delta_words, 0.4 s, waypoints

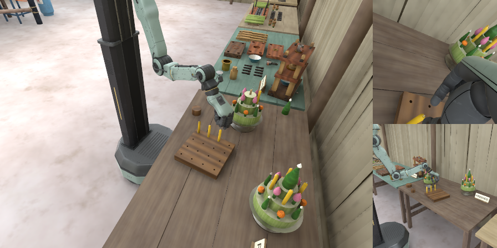R 190 694 790, 0 100 0, 63 0 -77, 11, tips 19 35 148, 20 78 150, 8 52 89, -13 48 80. Base. Camera 847, 2 66 75, 100 -2 0

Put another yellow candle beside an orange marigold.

R down 29 tipaway 0t500501500i500498500m500500500r500500499 B500500500
